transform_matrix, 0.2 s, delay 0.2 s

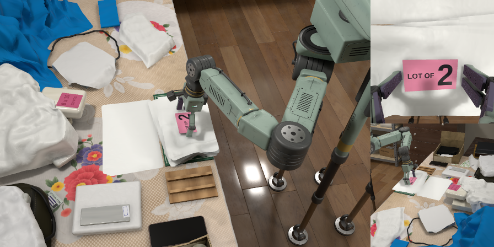R 622 -17 24, 19 0 -98, 2 -100 0, 113. Camera 753 829 1053, -10 -63 -77, -99 15 0
matrix: 0.982 0.019 0.190 0.622 0.019 -1.000 0.003 -0.017 0.190 0.000 -0.982 0.024; gripper: 0.113

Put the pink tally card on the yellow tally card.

matrix: 0.985 0.010 0.174 0.599 0.010 -1.000 -0.002 -0.026 0.174 0.003 -0.985 0.073
